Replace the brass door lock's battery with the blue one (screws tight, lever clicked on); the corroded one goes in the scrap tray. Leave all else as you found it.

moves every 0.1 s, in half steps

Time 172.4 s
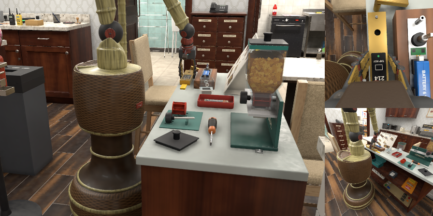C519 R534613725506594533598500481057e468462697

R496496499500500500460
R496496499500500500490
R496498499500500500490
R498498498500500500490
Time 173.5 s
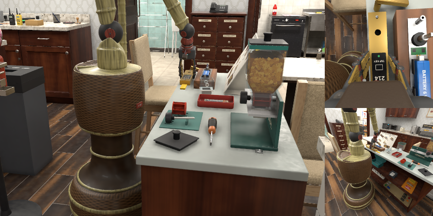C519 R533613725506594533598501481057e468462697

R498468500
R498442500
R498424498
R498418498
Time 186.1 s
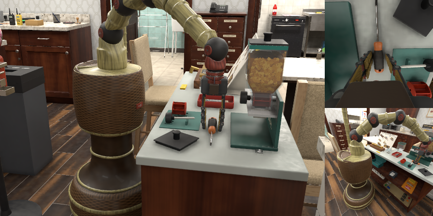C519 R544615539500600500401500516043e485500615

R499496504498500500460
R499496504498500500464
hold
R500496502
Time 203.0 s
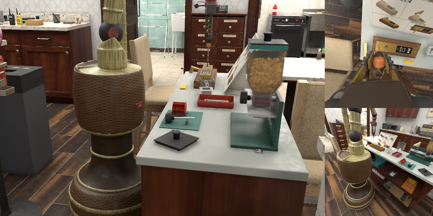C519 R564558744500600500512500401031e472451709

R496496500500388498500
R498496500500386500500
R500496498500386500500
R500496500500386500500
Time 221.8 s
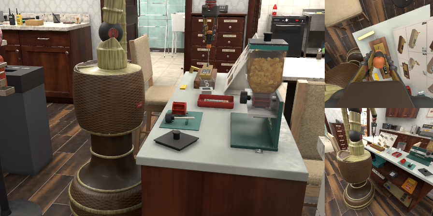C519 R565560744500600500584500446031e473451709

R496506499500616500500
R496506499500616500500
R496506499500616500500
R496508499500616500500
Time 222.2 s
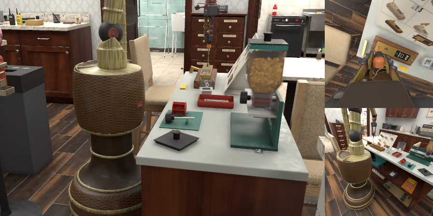C519 R565560744500600500513500401031e473452710

R496508499500616500500
R494508499500616498500
R494508499500616498500
R496508499500616500500
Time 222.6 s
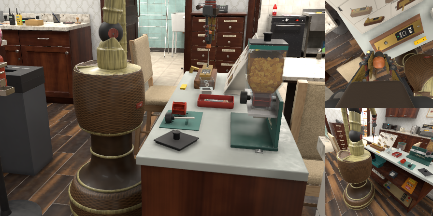C519 R565560744501600500433501426031e472451709

R496508500500616500500
R496508500500616500500
R496508499500616500500
R498508500500616500500
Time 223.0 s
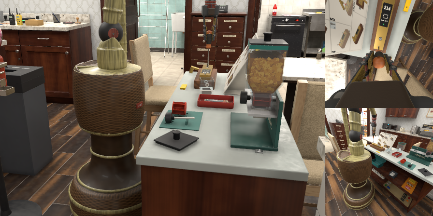C519 R565560745500600500400500504031e472451710

R498508500500616500500
R498508498500608500500
R498508498500568500500
hold
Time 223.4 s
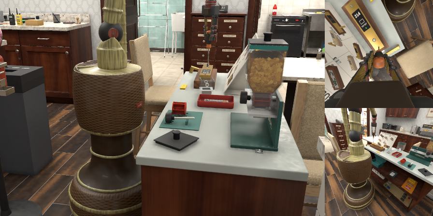C519 R565560745500600500427500568031e473452710

hold
hold
R496498499
R496490499500494500500
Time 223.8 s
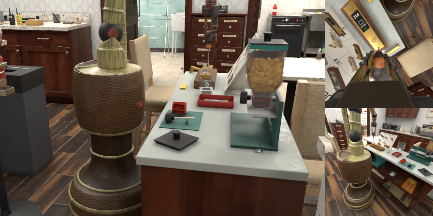C519 R565560745500600500427500569031e473452710

R496488499500454500500
R496490499500410500500
R494494499500390500500
R494496499500386500500
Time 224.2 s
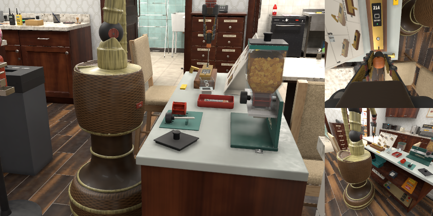C519 R565559745500600500400500509031e472451710

R496496499500386500500
R496496497500388500500
R496496497500388500500
R496496497500386500500
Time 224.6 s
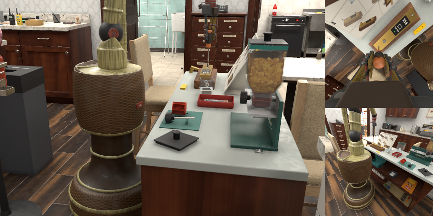C519 R564559744500600500429500430031e472451709

R498496498500386500500
R498496498500386500500
R498496496500386500500
R498496496500386500500
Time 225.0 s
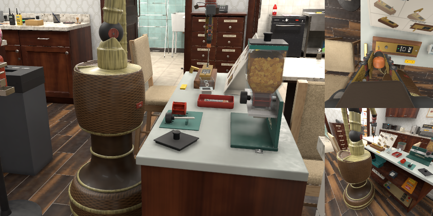C519 R565559744500600500507500400031e472451709

R500496498500386500500
R500496498500386500500
R498496498500388498500
R498496498500388498500
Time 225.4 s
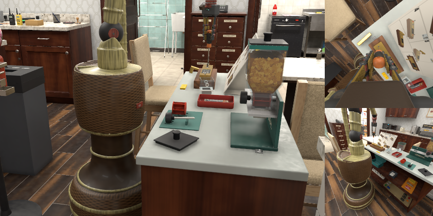C519 R565559744500600500580500441031e472451709

R498496500500386500500
R500496500500386500500
R498496500500386498500
R496496500500386498500
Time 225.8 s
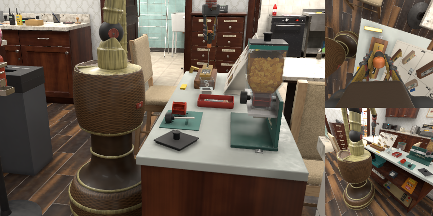C519 R565559744500600500597500523031e472451709

R498496500500386500500
R498496500500394500500
R500496500500434500500
hold
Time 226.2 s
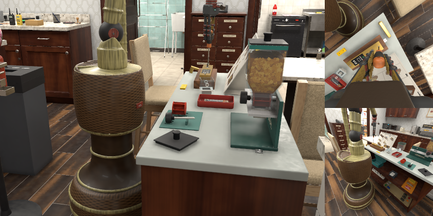C519 R566559744500600500566500575031e472451709

hold
R494496501500500498500
hold
hold
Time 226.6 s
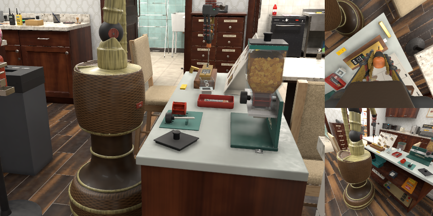C519 R565559744501600500566500575031e472451709

R498504498
R502512498500506502500
R498510498500546500500
R498506498500592500500
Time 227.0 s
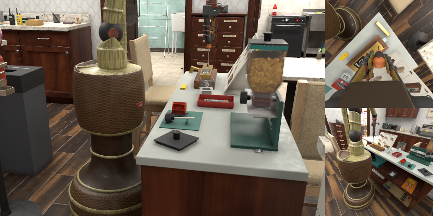C519 R565560744500600500582500558031e473452710

R494506499500612498500
R496506499500614500500
R498506498500614500500
R496506497502616500500
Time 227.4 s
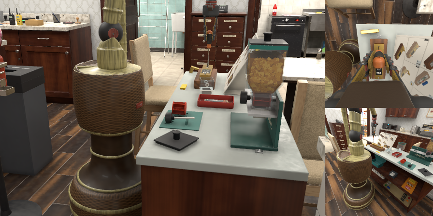C519 R565560744499600500597501476031e473452710

R494506499500616498500
R494506499500616498500
R498506498500616500500
R498506498500612500500
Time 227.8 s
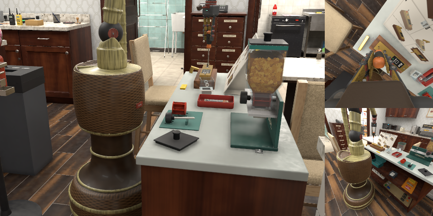C519 R565560744499600500546500411031e473452710

R494506499500586498500
R498496498500474500500
hold
hold
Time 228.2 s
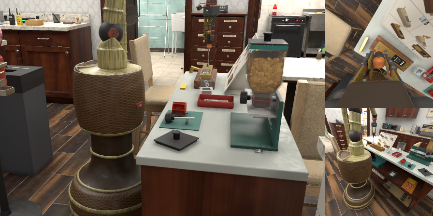C519 R565560744499600500546501411031e473452710

hold
hold
R496500499500508500500
R496502499500518500500
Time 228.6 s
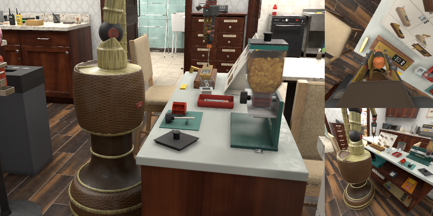C519 R565560744499600500543501410031e473452709

R496502499500522500500
R496504499500522500500
R496504502498522500500
R496504502498524500500
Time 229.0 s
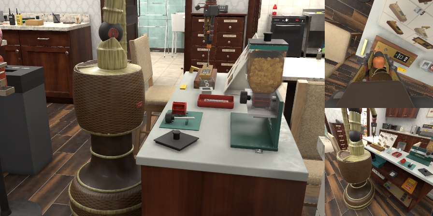C519 R565560744499600500527500404031e473452710

R496504499500524500500
R496504497502524500500
R496504499500520500500
R496504499500516500500
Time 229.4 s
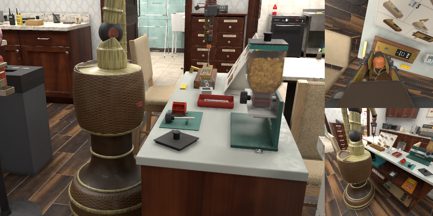C519 R565560744500600500515500401031e473452710

R496504499500514500500
R496504499500512500500
R496504499500512500500
R496502499500512500500
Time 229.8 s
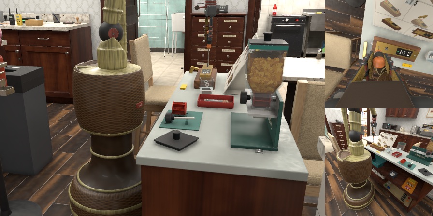C519 R565560744500600500509500400031e473452710

R496502499500512500500
R496502499500512500500
R496502499500512500500
R498496498500498500500
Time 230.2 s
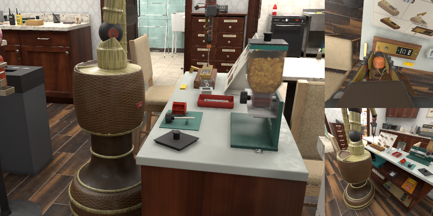C519 R565560744500600500505500400031e473451709

hold
hold
hold
hold
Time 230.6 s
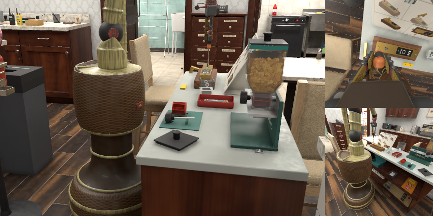C519 R565560744500600500506501400031e473451709

R496486500
R496476500
R496466499
R496468499500498500500
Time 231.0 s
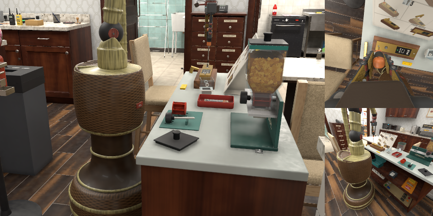C519 R565556744500600500507500400031e471451709

R497472494500478500500
R496474484500454500500
R490476467500428498500
R483476446500410498500
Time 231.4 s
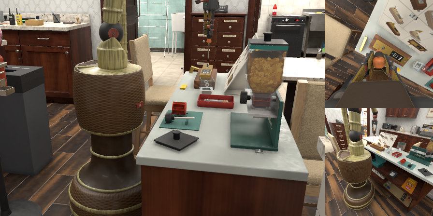C519 R564551739500600500547500412031e468449707

R479484428498404500500
R477492412498402500500
R476498406498402500500
R476498406498402500500
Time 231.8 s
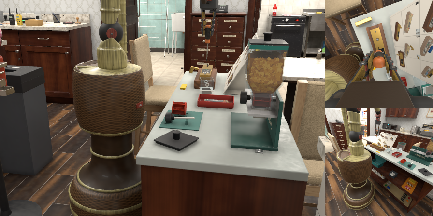C519 R559550720500600501594500467031e462446700

R476498404498404500500
R476500404498406500500
R476498404498406500500
R474500406498406498500
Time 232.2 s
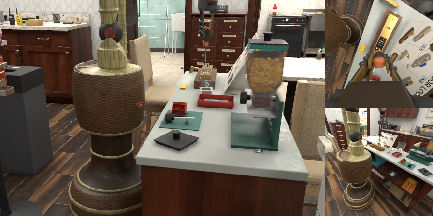C519 R555551699500600501593500537031e456444695

R476508422498406498500
R483516442496406500500
R489520463496420500500
R496518480498440500500
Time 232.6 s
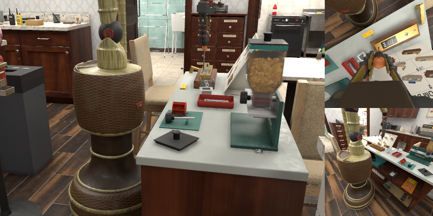C519 R552555687500600500552500585031e454444692

R497510490500468500500
R498500498500490500500
hold
hold
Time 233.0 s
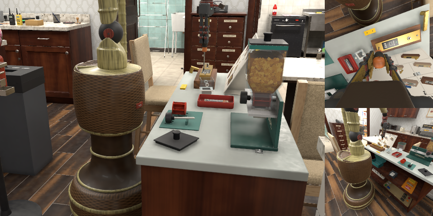C519 R552556687500600500544500590031e455445692

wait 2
R502500498
R506506497
R506510497
R504510498
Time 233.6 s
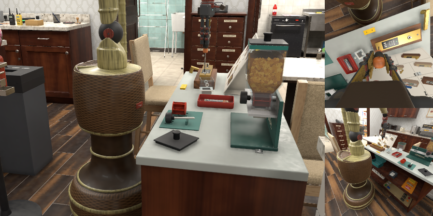C519 R554558687500600500544500590031e457445692

hold
hold
hold
hold
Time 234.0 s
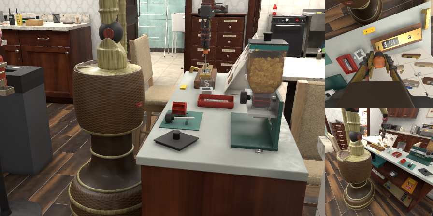C519 R554558686500600500544500590031e458445692

R498498498
R498504498
R498508498
R498508500
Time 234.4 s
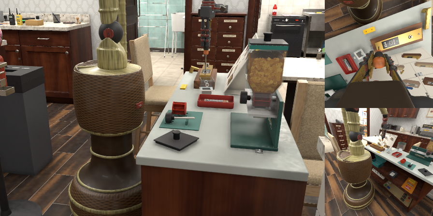C519 R554559686500600500544500590031e458446692

R498508500500506500500
R498506500500536500500
R494506497502568498500
R496504497502582498500
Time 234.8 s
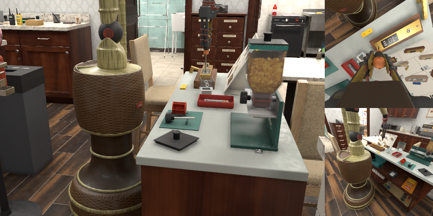C519 R554559686500600500566500575031e458446692

R496504500500584498500
R498504500500586500500
R498504496502586500500
R496504497502586498500
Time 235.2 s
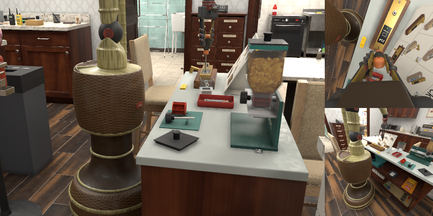C519 R554559686500600500598500520031e459446691

R496504499500586498500
R496502500500584498500
R498504498500584500500
R496504500500586498500
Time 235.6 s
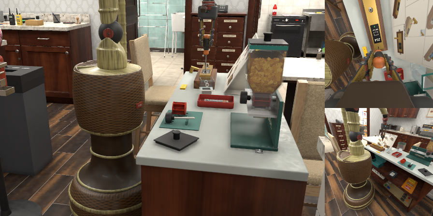C519 R554559686500600500591500458031e459446691

R496504499500586498500
R496504499500586498500
R496502497502586498500
R496504499500586498500
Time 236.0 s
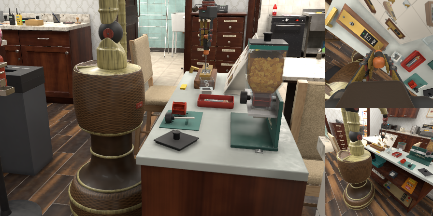C519 R554559686500600500547500412031e458446691

R496504499500586498500
R494504499500586498500
R494502499500586498500
R498502498500586500500
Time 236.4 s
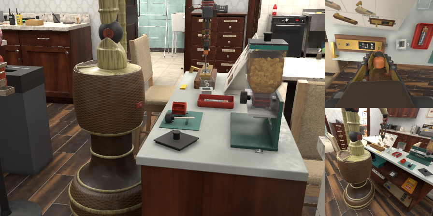C519 R554559686500600500484500401031e458445691

R498504498500584500500
R498504498500584500500
R494502499500586498500
R494502501498586498500
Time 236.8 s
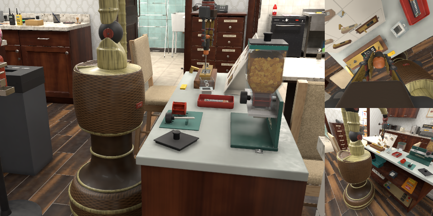C519 R554559686500600500428500430031e458446691

R496502500498586500500
R496504499500586500500
R496504499500586500500
R496502499500586500500
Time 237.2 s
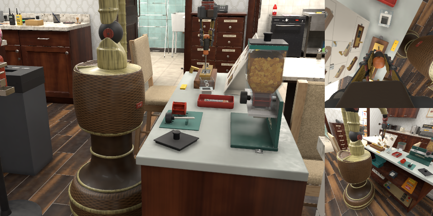C519 R554559686500600500401500487031e458445691

R496502499500586500500
R496504499500586500500
R496504499500586500500
R496502500500586500500
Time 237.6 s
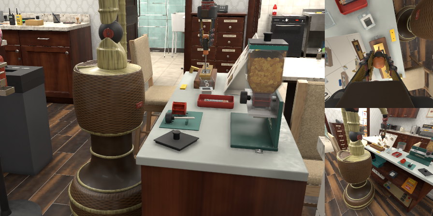C519 R554560686501600500413500550031e457445691

R496502500500584500500
R496504500500584500500
R500504500500576502500
R500504500500544502500
